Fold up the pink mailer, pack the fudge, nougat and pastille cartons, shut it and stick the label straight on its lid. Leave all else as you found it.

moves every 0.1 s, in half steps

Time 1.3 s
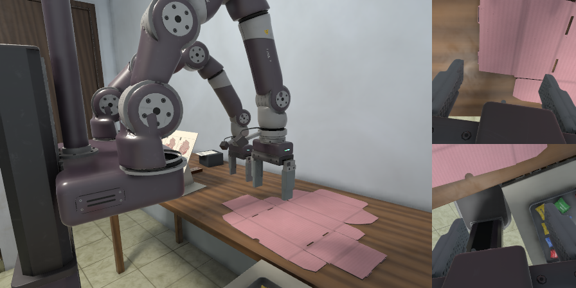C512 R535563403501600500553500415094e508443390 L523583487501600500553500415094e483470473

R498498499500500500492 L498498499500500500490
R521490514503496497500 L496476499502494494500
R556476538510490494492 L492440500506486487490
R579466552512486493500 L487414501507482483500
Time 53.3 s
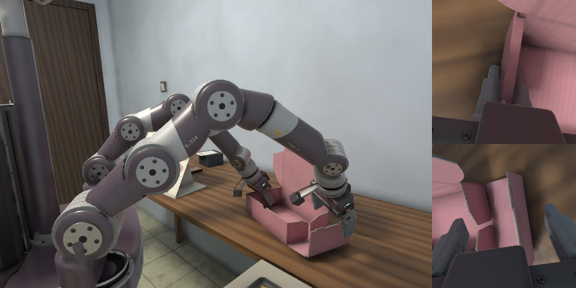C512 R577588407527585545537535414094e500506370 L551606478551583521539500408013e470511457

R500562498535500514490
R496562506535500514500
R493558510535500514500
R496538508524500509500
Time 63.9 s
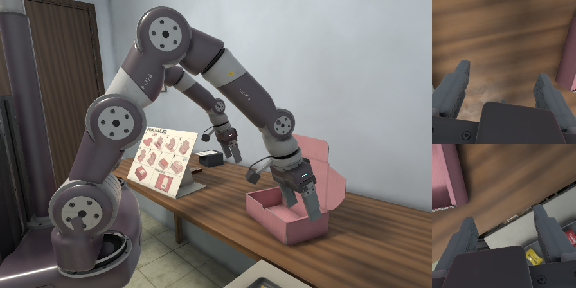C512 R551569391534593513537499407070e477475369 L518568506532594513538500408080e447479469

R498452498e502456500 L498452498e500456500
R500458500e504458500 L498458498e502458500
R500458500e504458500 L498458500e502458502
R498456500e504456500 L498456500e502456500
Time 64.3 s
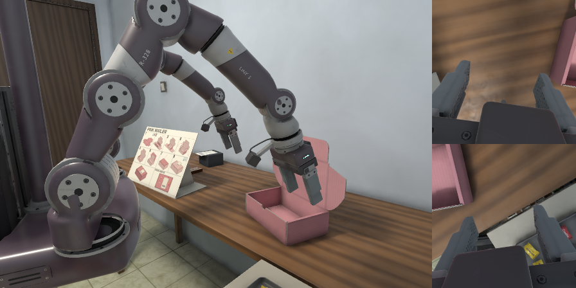C512 R552560391534593513537499407070e478466369 L518558506532594513538500408080e447470469

R498450498e500454500 L498450500e502454500
R498450498e500456500 L498450500e500456500
R498456500e502458500 L498456498e502458500
R498456500e502458500 L498456498e502458500
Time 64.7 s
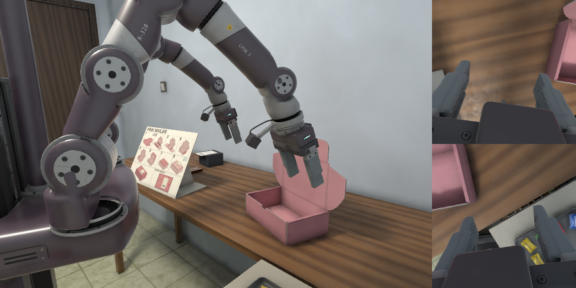C512 R552550391534593513537499407070e478456369 L518548506532594513538500408080e447460469

R498456500e502458500 L498456500e502458500
R498458498e504458500 L498458500e502458500
R496456498e504458500 L498456500e502458500
R496456500e502458500 L498454498e502458500
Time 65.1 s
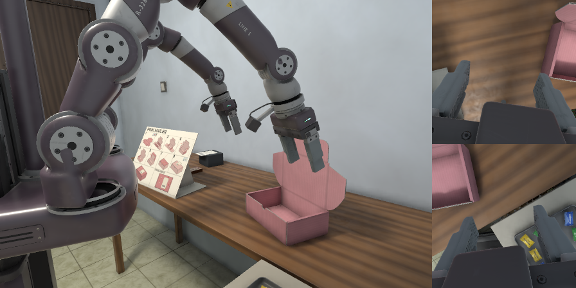C512 R552540391534593513537499407070e477444369 L518538506532594513538500408080e447449469

R498456500e502458500 L498454498e502458500
R498458500e504458500 L498458500e504458502
R498464498e508460500 L498466500e506460502
R498476498e508470502 L498476500e506470502
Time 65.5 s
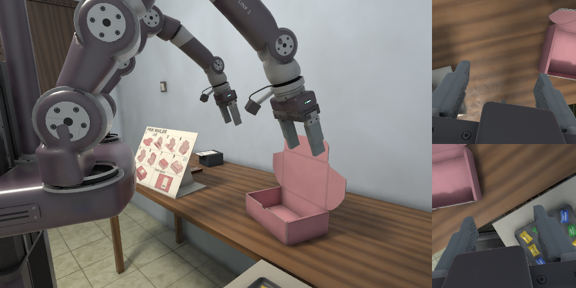C512 R551532391534593513537499407070e478438369 L518531506532594513538500408080e447442469

R498486500 L498486498
R498496500
hold
R498496498
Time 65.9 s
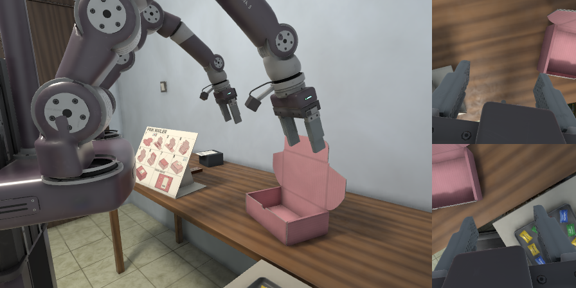C512 R552531391534593513537499407070e478436369 L518530506532594513538500408080e448440469

L498496500
hold
B504504501
B513512505
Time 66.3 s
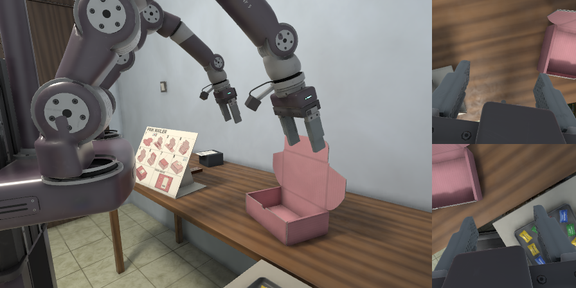C512 R552531391534593513537499407070e479436370 L518529506532594513539500408080e448440470

B525523509
B534532513
B537536514
B534533513
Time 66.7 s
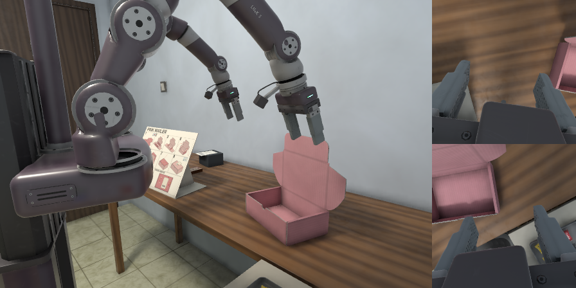C512 R560531412533593514540499409070e487436388 L523530526531594514542500409080e453440487

B527525510
B515514505
hold
hold
